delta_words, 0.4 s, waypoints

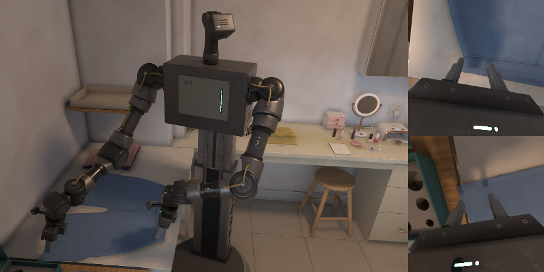R -575 988 952, -27 96 0, 0 0 100, 55. L -165 1003 1051, -34 94 0, 0 0 100, 55. Base. Camera 1062, 1 46 89, 100 -3 0

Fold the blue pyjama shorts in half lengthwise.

R left 7 down 36 tipaway 0 L left 3 down 19 tipaway 0
